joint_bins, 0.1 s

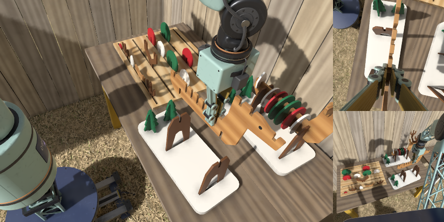R joints 29 30 102 1 47 -125, 681 -358 310, 1 1 -100, 100 10 1, 7. Torso joints 128. Base. Camera 336 -698 875, 31 57 -76, 89 -46 1

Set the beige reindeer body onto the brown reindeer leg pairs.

132 129 129 128 126 124 0 128 128 128 128
